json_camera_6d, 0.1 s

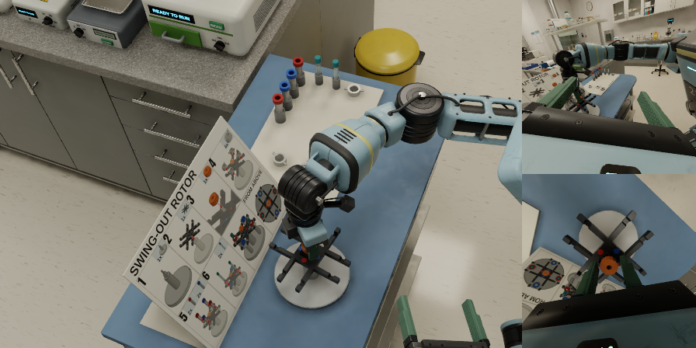R 100 150 1436, 11 59 80, 36 73 -58, 39. L 289 218 1129, -9 -76 64, 96 10 26, 110. Base. Camera 2296, -11 -58 -81
{"right": {"position": [0.100, 0.150, 1.436], "rotation": [0.927, -0.351, 0.129, 0.357, 0.729, -0.584], "gripper": 0.039}, "left": {"position": [0.289, 0.218, 1.129], "rotation": [0.262, -0.643, -0.720, 0.961, 0.103, 0.258], "gripper": 0.110}, "base": [0.000, 0.000, 0.000]}

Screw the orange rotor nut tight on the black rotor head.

{"right": {"position": [0.100, 0.150, 1.436], "rotation": [0.869, -0.450, 0.208, 0.483, 0.673, -0.560], "gripper": 0.039}, "left": {"position": [0.289, 0.218, 1.130], "rotation": [0.262, -0.643, -0.720, 0.961, 0.103, 0.258], "gripper": 0.110}, "base": [0.000, 0.000, 0.000]}
